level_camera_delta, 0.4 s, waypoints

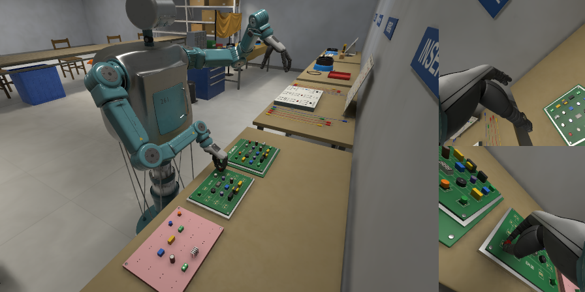R 12 656 840, 5 100 -2, 86 -5 -50, 1, tips 15 35 124, 16 58 126, 6 45 62. L 261 233 1069, 0 100 0, -88 0 48, 96, tips 15 12 123, 21 -106 124, 4 -106 125. Base. Camera 682, 1 53 85, 100 -1 0

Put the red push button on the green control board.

R497512499500500500499t501512496i502488496m500500500 L500500500500500500500 B500500500
